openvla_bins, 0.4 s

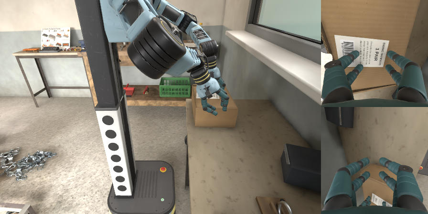R 230 4 736, 53 76 38, -84 43 33, 21, tips 18 -18 131, 19 18 131, -19 19 131, -19 -19 131. L 265 -73 938, 23 86 46, 97 -16 -18, 60, tips 19 35 131, 19 -41 131, -19 -35 132, -19 35 131. Base. Camera 1327, -4 -87 -49

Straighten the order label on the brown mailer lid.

128 128 128 128 128 128 47 128 128 128 128 128 128 128 128 128 128 128 128 158 128 126 128 128 128 111 128 128 128 128 131 128 128 128 128 128 128 128 128 128 128
